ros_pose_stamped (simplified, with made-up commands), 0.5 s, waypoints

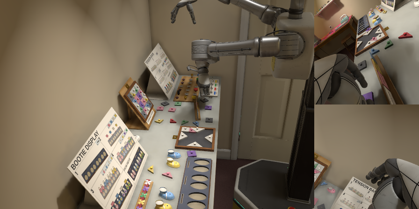R 625 -13 518, 5 0 -100, 100 0 5, 104, tips 9 -10 133, 25 112 135, 7 113 135, -11 113 131. L 506 21 64, -2 6 -100, 35 -94 -6, 14, tips 16 -29 122, 18 -72 124, 7 -47 80, -11 -43 71. Camera 195 1583 880, 32 -82 -47, -94 -33 -6
right_pose: {position: {x: 0.6246, y: -0.0129, z: 0.5185}, orientation: {x: 0.707, y: 0.707, z: 0.019, w: 0.018}}
right_gripper: {position: 0.1037}
right_thumb: {thumb_x: 0.0088, thumb_y: -0.0099, thumb_z: 0.1331}
right_index: {index_x: 0.0249, index_y: 0.1122, index_z: 0.1349}
right_middle: {middle_x: 0.0065, middle_y: 0.1127, middle_z: 0.1353}
right_ring: {ring_x: -0.0114, ring_y: 0.1131, ring_z: 0.1314}
left_pose: {position: {x: 0.5062, y: 0.0213, z: 0.0640}, orientation: {x: -0.984, y: -0.177, z: 0.006, w: 0.030}}
left_gripper: {position: 0.0141}
left_thumb: {thumb_x: 0.0162, thumb_y: -0.0294, thumb_z: 0.1223}
left_index: {index_x: 0.0179, index_y: -0.0723, index_z: 0.1237}
left_middle: {middle_x: 0.0070, middle_y: -0.0472, middle_z: 0.0800}
left_ring: {ring_x: -0.0109, ring_y: -0.0434, ring_z: 0.0712}

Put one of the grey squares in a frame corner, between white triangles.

right_pose: {position: {x: 0.6245, y: -0.0137, z: 0.5184}, orientation: {x: 0.706, y: 0.707, z: 0.019, w: 0.019}}
left_pose: {position: {x: 0.5073, y: -0.0620, z: 0.0285}, orientation: {x: -0.984, y: -0.176, z: 0.005, w: 0.026}}
left_gripper: {position: 0.0143}
left_thumb: {thumb_x: 0.0161, thumb_y: -0.0296, thumb_z: 0.1223}
left_index: {index_x: 0.0179, index_y: -0.0722, index_z: 0.1236}
left_middle: {middle_x: 0.0070, middle_y: -0.0472, middle_z: 0.0802}
